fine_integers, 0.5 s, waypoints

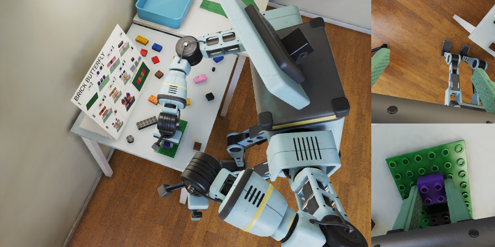R 462 24 765, 0 0 -100, 94 -35 0, 30. L 386 355 1176, 0 0 -100, 0 -100 0, 110. Base. Camera 458 553 2023, -6 -45 -89, -100 2 5
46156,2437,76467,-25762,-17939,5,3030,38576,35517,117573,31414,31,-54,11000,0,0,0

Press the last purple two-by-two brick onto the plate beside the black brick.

46063,2421,76517,-25829,-17989,54,4718,38551,35511,117624,31413,31,-39,11000,-1,0,1
